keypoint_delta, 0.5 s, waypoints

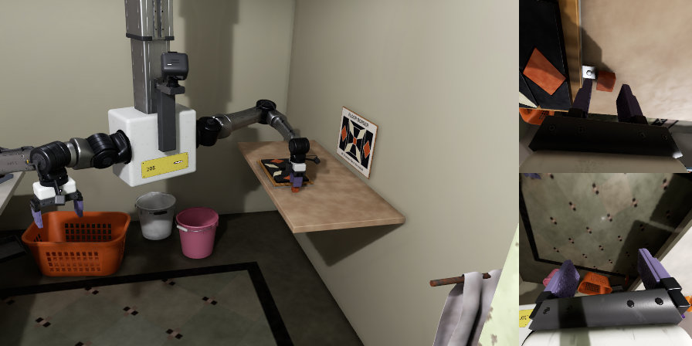R -518 590 1022, 0 100 0, -75 0 -66, 94. L 211 769 1752, 1 100 0, 21 0 -98, 41. Base. Camera 1636, 2 39 92, 100 -6 0

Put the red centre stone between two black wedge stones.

R500500500 L502518501497501498498501498
